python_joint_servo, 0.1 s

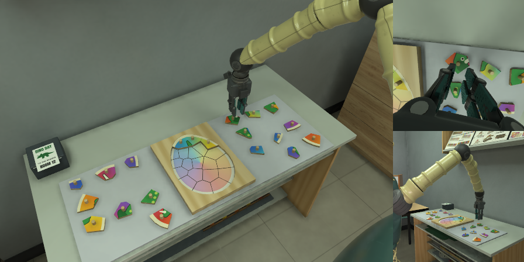R joints 137 27 5 95 -33 -45 37, 777 -408 90, 1 0 -100, -45 -89 0, 24. Torso joints 519. Camera 215 369 944, 50 -48 -72, -71 -70 -2
arm.servo_j([2.383, 0.463, 0.095, 1.658, -0.582, -0.779, 0.644])
arm.gripper.move(0.024)
torso.move(0.519)

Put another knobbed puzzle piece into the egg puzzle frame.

arm.servo_j([2.389, 0.525, 0.047, 1.650, -0.602, -0.781, 0.574])
